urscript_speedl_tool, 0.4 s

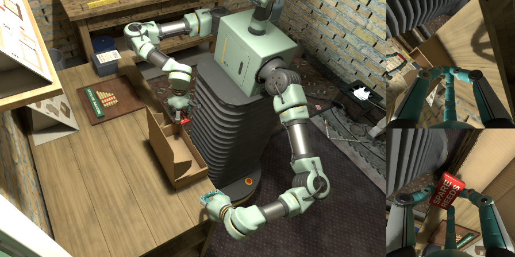R 1 928 777, 0 100 0, -88 0 -48, 50, tips 0 -43 148, 23 14 150, -24 14 151. L 120 968 417, -33 71 62, 34 71 -62, 0, tips 0 6 146, 6 -6 147, -7 -6 147. Base. Camera 1860, 6 79 61, 100 -7 0

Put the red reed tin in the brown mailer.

speedl(in_tool([0.136, 0.162, 0.050, 0.00, 0.00, 0.00]), a=5) # right
rq_move(192) # right
set_thumb([0.000, 0.000, 0.000]) # right
set_index([0.000, 0.000, 0.000]) # right
set_middle([0.000, 0.000, 0.000]) # right
speedl(in_tool([0.000, 0.001, -0.001, 0.00, 0.00, 0.00]), a=5) # left
rq_move(254) # left
set_thumb([0.000, 0.000, 0.000]) # left
set_index([0.000, 0.000, 0.000]) # left
set_middle([0.000, 0.000, 0.000]) # left
set_base([0.000, 0.000, 0.000])
